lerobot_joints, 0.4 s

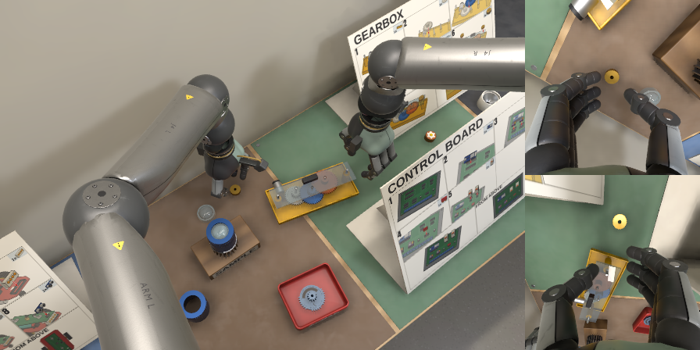R joints 90 19 -114 78 -66 4 -60, 583 -121 92, 0 0 -100, -86 -51 -1, 38, tips 0 -28 145, 23 27 146, 0 27 146, -23 28 146. L joints 80 20 -104 60 -70 0 95, 627 173 56, 1 -1 -100, -81 59 -1, 32, tips 0 25 145, 23 -24 147, 0 -24 147, -23 -24 147. Torso joints 813. Base. Camera 157 172 961, 45 -7 -89, -25 -97 -5
{"right_j1.pos": 89.9, "right_j2.pos": 19.2, "right_j3.pos": -113.7, "right_j4.pos": 78.2, "right_j5.pos": -66.3, "right_j6.pos": 4.4, "right_j7.pos": -60.5, "right_grip.pos": 30, "right_thumb_x.pos": 0.0, "right_thumb_y.pos": -28.1, "right_thumb_z.pos": 144.6, "right_index_x.pos": 23.0, "right_index_y.pos": 27.4, "right_index_z.pos": 146.4, "right_middle_x.pos": 0.0, "right_middle_y.pos": 27.2, "right_middle_z.pos": 146.4, "right_ring_x.pos": -23.0, "right_ring_y.pos": 27.7, "right_ring_z.pos": 146.3, "left_j1.pos": 80.3, "left_j2.pos": 20.2, "left_j3.pos": -103.7, "left_j4.pos": 60.5, "left_j5.pos": -70.0, "left_j6.pos": 0.3, "left_j7.pos": 95.3, "left_grip.pos": 25, "left_thumb_x.pos": 0.0, "left_thumb_y.pos": 25.3, "left_thumb_z.pos": 145.2, "left_index_x.pos": 23.0, "left_index_y.pos": -24.2, "left_index_z.pos": 146.8, "left_middle_x.pos": 0.0, "left_middle_y.pos": -24.1, "left_middle_z.pos": 147.1, "left_ring_x.pos": -23.0, "left_ring_y.pos": -23.8, "left_ring_z.pos": 147.0, "t1.pos": 813.4, "forward.pos": 0.0, "left.pos": 0.0, "turn_left.pos": 0.0}

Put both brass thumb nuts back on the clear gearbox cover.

{"right_j1.pos": 89.9, "right_j2.pos": 21.3, "right_j3.pos": -120.6, "right_j4.pos": 77.1, "right_j5.pos": -59.4, "right_j6.pos": 6.2, "right_j7.pos": -87.9, "right_grip.pos": 25, "right_thumb_x.pos": 0.0, "right_thumb_y.pos": -24.7, "right_thumb_z.pos": 144.6, "right_index_x.pos": 23.0, "right_index_y.pos": 24.3, "right_index_z.pos": 146.4, "right_middle_x.pos": 0.0, "right_middle_y.pos": 24.3, "right_middle_z.pos": 146.4, "right_ring_x.pos": -23.0, "right_ring_y.pos": 24.8, "right_ring_z.pos": 146.3, "left_j1.pos": 80.3, "left_j2.pos": 20.2, "left_j3.pos": -103.7, "left_j4.pos": 60.5, "left_j5.pos": -70.0, "left_j6.pos": 0.2, "left_j7.pos": 95.3, "left_grip.pos": 25, "left_thumb_x.pos": 0.0, "left_thumb_y.pos": 25.4, "left_thumb_z.pos": 145.1, "left_index_x.pos": 23.0, "left_index_y.pos": -24.0, "left_index_z.pos": 147.1, "left_middle_x.pos": 0.0, "left_middle_y.pos": -24.2, "left_middle_z.pos": 147.0, "left_ring_x.pos": -23.0, "left_ring_y.pos": -23.6, "left_ring_z.pos": 146.9, "t1.pos": 813.4, "forward.pos": 0.0, "left.pos": 0.1, "turn_left.pos": 0.0}
